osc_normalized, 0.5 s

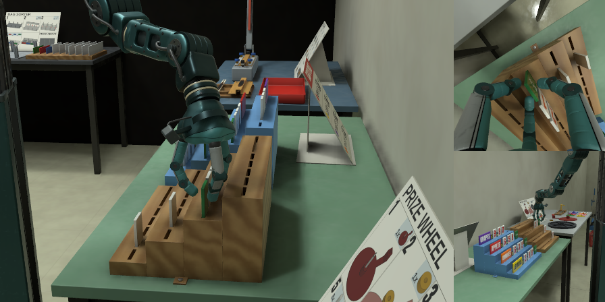R 316 -515 156, 0 0 -100, -18 98 0, 33, tips 0 -25 152, 21 12 152, -22 12 153. Base. Camera 143 -1437 519, 21 93 -30, 97 -22 -1

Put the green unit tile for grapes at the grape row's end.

[-0.003, 0.004, -0.002, 0.000, 0.000, 0.000, 0.73, 0.000, 0.044, 0.011, -0.038, -0.026, -0.002, 0.026, -0.018, 0.007, 0.000, 0.000, 0.000]
